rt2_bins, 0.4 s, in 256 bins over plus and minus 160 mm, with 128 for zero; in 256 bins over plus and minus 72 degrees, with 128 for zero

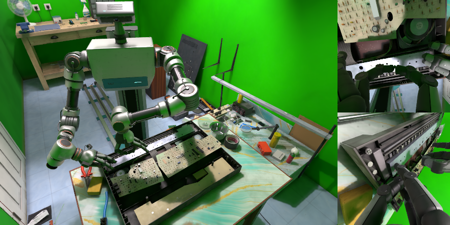R 512 -106 65, 3 78 -62, -20 61 76, 0, tips 0 26 136, 23 9 155, 0 34 156, -23 9 155. L 470 -4 90, 16 5 -98, 14 -99 -3, 1, tips 0 12 129, 23 -99 131, 0 -7 131, -23 -101 131. Base. Camera 1162 116 882, -79 11 -61, 13 99 0

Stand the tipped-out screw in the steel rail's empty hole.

0 128 128 128 128 128 128 255 128 128 128 128 128 128 128 128 128 128 128 128 129 126 126 130 114 121 255 128 128 128 128 128 128 128 128 128 128 128 128 128 128 128
